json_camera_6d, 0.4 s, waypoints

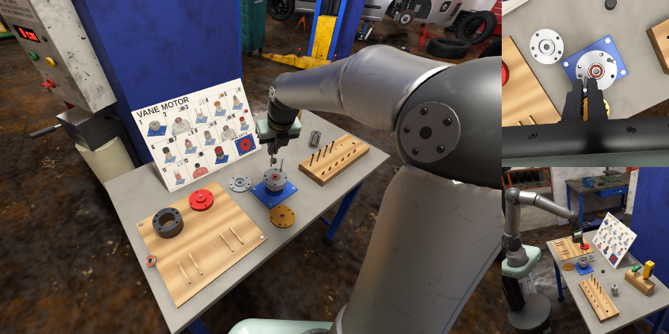R 66 -51 685, -6 51 86, 97 -18 18, 5. Base. Head 2 45. Camera 645, 0 -71 -71
{"arm": {"position": [0.066, -0.051, 0.685], "rotation": [-0.245, -0.843, 0.479, 0.967, -0.181, 0.176], "gripper": 0.005}, "base": [0.000, 0.000, 0.000], "head": [0.038, 0.788]}

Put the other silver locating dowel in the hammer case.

{"arm": {"position": [0.054, -0.012, 0.713], "rotation": [-0.320, -0.826, 0.464, 0.944, -0.237, 0.230], "gripper": 0.000}, "base": [0.000, 0.000, 0.000], "head": [0.035, 0.789]}
